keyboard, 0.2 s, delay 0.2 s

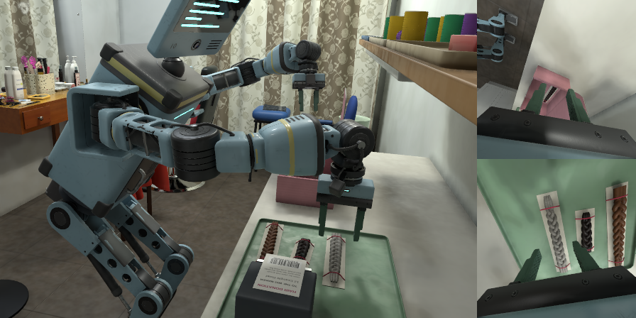R 234 411 785, 0 100 0, -97 0 23, 62. L 265 267 1454, 4 94 -33, 100 -3 3, 40. Base. Camera 484, 1 31 95, 100 -4 0

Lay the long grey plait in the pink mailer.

R> d1 f9 s1 x27
